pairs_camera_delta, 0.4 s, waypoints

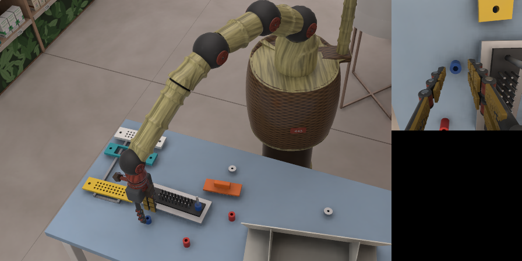R -172 285 1731, 8 68 73, 39 -69 61, 42. Base. Camera 1489, -8 -69 -72

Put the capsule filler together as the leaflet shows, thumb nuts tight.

position x=+2 y=+20 z=+17 rotation rx=+0.2 ry=+0.2 rz=-0.2 grip=-25 | base forward=+0 left=+0 turn_left=+0.0
